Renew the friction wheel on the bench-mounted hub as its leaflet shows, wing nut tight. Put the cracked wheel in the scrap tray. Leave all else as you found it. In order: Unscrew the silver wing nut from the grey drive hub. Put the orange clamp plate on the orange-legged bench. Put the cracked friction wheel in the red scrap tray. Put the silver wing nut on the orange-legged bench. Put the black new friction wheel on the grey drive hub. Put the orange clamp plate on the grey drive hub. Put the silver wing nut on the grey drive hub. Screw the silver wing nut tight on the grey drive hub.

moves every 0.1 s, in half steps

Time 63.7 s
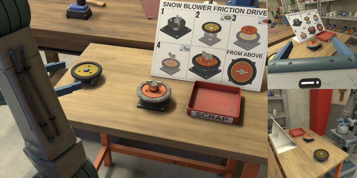C537 R455622429586507551551502414110e444547364

hold
hold
R503502500500502503500
R507504500501508506500
R513508503503512510500
R518512503505516514500
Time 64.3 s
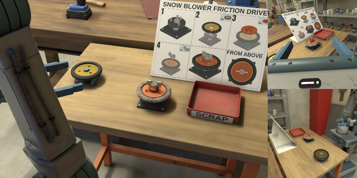C537 R457623429588510547547505412110e443548364

R520516503507520518500
R522518504507526520500
R526522505509532522500e503504525
R528526506511534526500e508504529
R532528507514538528500e509504527
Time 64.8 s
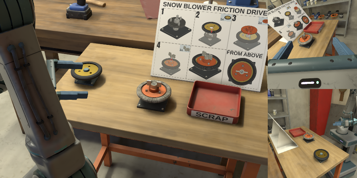C537 R463628430594524526522518404110e444548369

R530530507517542531500e509504527
R530532510520546533500e511506531
R530534513522550534500e516504532
R531534516524552534500e520506533
R528534519527556533500e524508534
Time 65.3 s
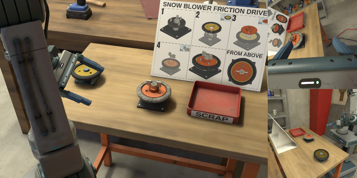C537 R471636433587549494474535410110e447550377

R529532525528558532500e528508532
R531528529531558532500e534506531
R533526536531560532500e538506529
R535522540533562530500e541506526
R539518545534562528500e543508523
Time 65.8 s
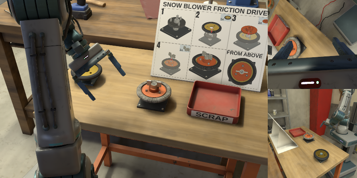C537 R480644442555578470420540456110e456552386

R542512547536560525500e547506518
R548506549535560524500e549506515
R551502549533558523500e549508512
R555500550533556520500e547508508
R558494547531552519500e545506504
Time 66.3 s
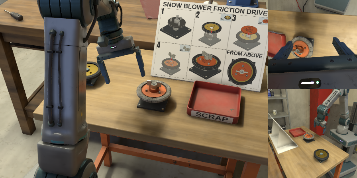C537 R493645455522594476405526514110e468554390

R560490543528550516500e543506503
R561488539526546515500e540506500
R559486535524542511500e538506496
R555484530523536510500e534504496
R549486525518532509500e529504495
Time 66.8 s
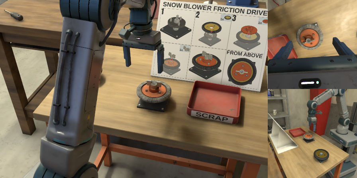C537 R508642464504600492416508553110e479555390

R543488520515526507500
R535488514511520506500
R524490508509514504500
R515496504
R506498502503502500500
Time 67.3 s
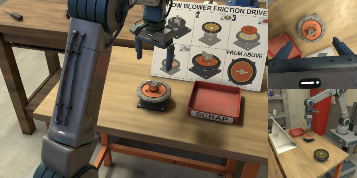C537 R515640467500600500423500564110e483556389

hold
hold
hold
R494520498500502500460
R487540497500504500460
R482556497500506500468
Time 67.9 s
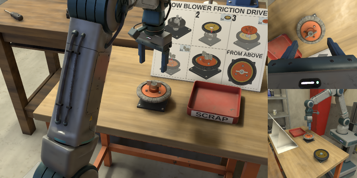C537 R513643466500600500424500566070e483556390

R482558497500506500500
R488554496
R492544497500502500500
R496536499
R498528499
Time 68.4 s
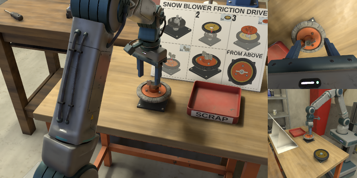C537 R510656466500600500427500568064e483558393

R500518500
hold
hold
hold
R514498511
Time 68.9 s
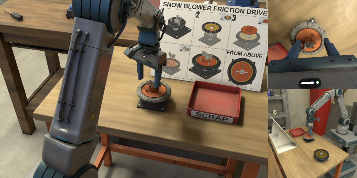C537 R510659466500600500427500568064e484558394

R527500523
R525502537
R512500544
R492500544500500500500
R476500537
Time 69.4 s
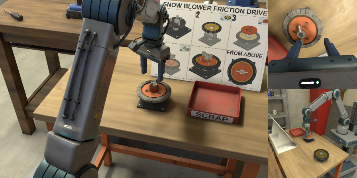C537 R513658475500600499427500568064e487563400

R465500523
R456498512
R453498492
R460498477
R474500462
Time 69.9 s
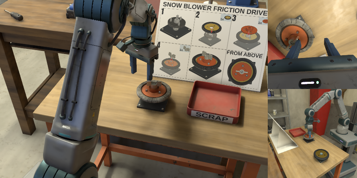C537 R505658476500600500427500568064e483561400

R488500456
R507500455
R525498461
R536498472
R545498487
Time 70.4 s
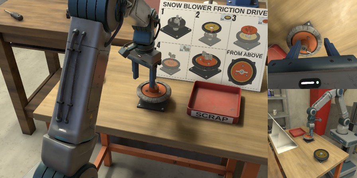C537 R507658466500600500426500568063e482558394

R546500505
R541502522e527518518
R529500535
R513500543
R492500544
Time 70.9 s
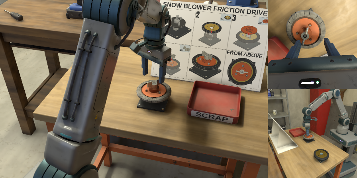C537 R515658472500600500427500568064e487562398

R474500538
R462500524
R455500513
R454498495
R459498478
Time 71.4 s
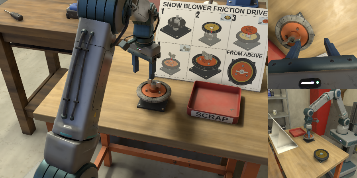C537 R506658477500600500427500568064e484563401

R472498464
R486498456
R510500454
R525500461
R538500474
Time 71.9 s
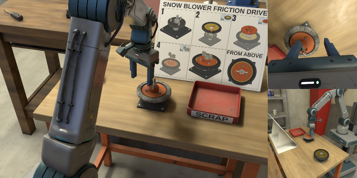C537 R504658468500600501426500568063e482558394

R545500487
R549500505
R543500520
R529500535
R512500544
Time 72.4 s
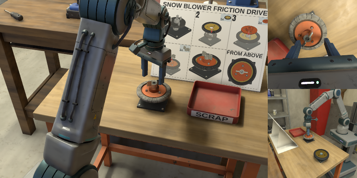C537 R515658471500600500427500568064e486561397

R490500546
R474500538
R462498524
R456498512
R451498495
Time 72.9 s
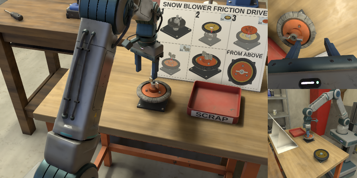C537 R508658477500600500427500568064e485563401

R457500477
R472500464
R488498456
R510498454
R525498461
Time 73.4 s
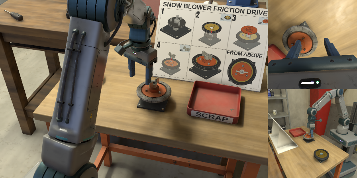C537 R504657469500600501426500568063e481558395

R537500475
R545500487
R548500504
R544500521
R528500536
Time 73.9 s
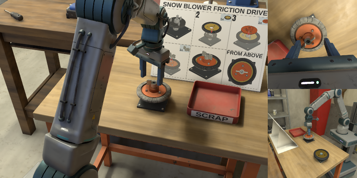C537 R514657469500600500427500568063e485560395

R512500544
R489500544
R474500538
R463500525
R456500512
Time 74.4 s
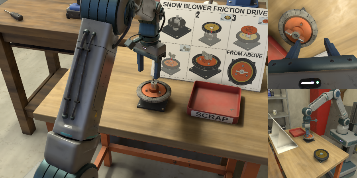C537 R510657477500600499427501568064e485563402

R455500493
R459498478
R472498464
R487498455
R510498454
